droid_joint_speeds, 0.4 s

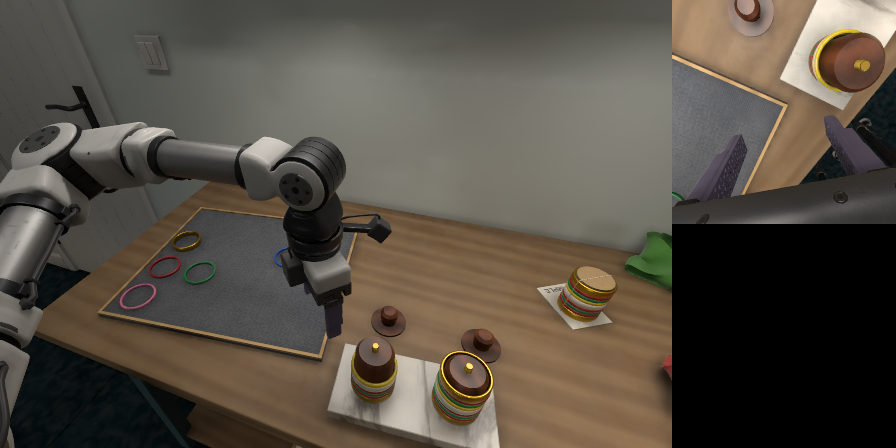R joints -34 103 77 123 72 93 -46, 577 -196 141, 1 -1 -100, -71 -70 0, 79. Torso joints 582. Base. Camera 285 -335 538, 75 29 -60, 34 -94 -2

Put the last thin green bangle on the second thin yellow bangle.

[-0.67, -0.21, 0.04, 0.12, 0.17, 0.07, 0.60, 0.28, -0.001, 0.000, 0.000, 0.000]
